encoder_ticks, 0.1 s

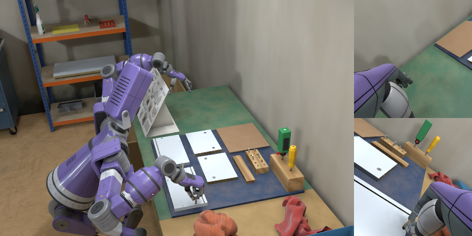R joints 143 108 -79 130 87 -76 25, 402 -406 903, 5 0 -100, 100 -3 5, 0, tips 15 37 124, 16 55 125, 7 44 63, -10 42 56. L joints 35 114 26 105 105 -70 25, 503 364 1013, 0 0 -100, -100 1 0, 96, tips 15 12 123, 21 -106 124, 4 -106 125, -13 -107 122. Torso joints 222. Base. Camera 136 -1660 1999, 14 86 -49, 98 -20 -6
3679,3280,1153,3527,3034,1184,2327,0,15,37,124,16,55,125,7,44,63,-10,42,56,2451,3346,2344,3239,3240,1252,2332,96,15,12,123,21,-106,124,4,-106,125,-13,-107,122,222,0,0,2048

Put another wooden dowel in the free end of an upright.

3679,3280,1153,3525,3034,1185,2326,0,16,46,122,18,46,123,7,44,63,-10,42,56,2451,3346,2344,3239,3241,1252,2332,96,15,12,123,21,-106,124,4,-106,125,-13,-107,122,222,0,0,2048
